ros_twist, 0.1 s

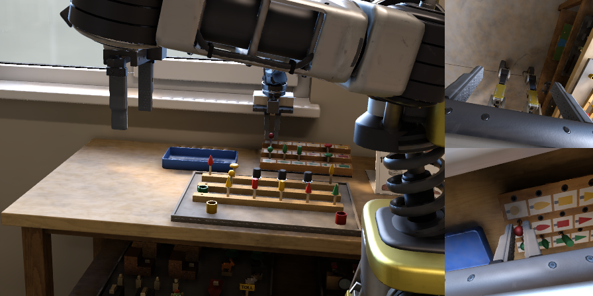R 250 -737 84, 0 -10 -100, -100 -7 0, 14. L 399 64 314, 0 0 -100, 0 -100 0, 110. Base. Camera 148 847 502, 14 -95 -28, -99 -16 4

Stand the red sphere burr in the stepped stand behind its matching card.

right_twist: {linear: {x: 0.007, y: 0.000, z: -0.023}, angular: {x: 0.00, y: 0.00, z: 0.00}}
right_gripper: {position: 0.008}
left_twist: {linear: {x: 0.000, y: 0.000, z: 0.000}, angular: {x: 0.00, y: 0.00, z: 0.00}}
left_gripper: {position: 0.110}
cmd_vel: {linear: {x: 0.000, y: 0.000}, angular: {z: 0.00}}
